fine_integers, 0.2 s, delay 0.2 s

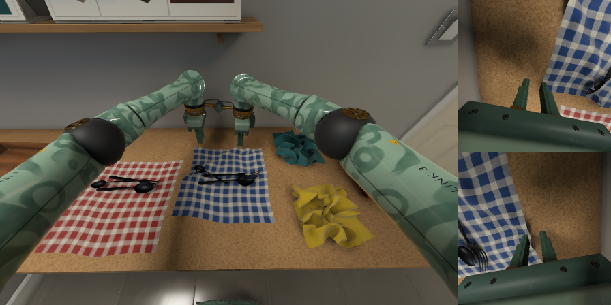R 654 -44 860, 1 1 -100, 100 -5 1, 21. L 668 115 863, 1 0 -100, -100 4 -1, 21. Base. Head 0 46. Camera 196 0 1264, 70 0 -72, 0 -100 0
65362,-4369,85958,-22713,-21678,-222,2115,66753,11451,86320,-21709,22592,-75,2104,0,0,0,6,7986

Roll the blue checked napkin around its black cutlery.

63191,-3095,88583,-22956,-21907,-755,3415,64385,13304,89025,-21505,22337,-562,2904,-10,-6,2,9,7981
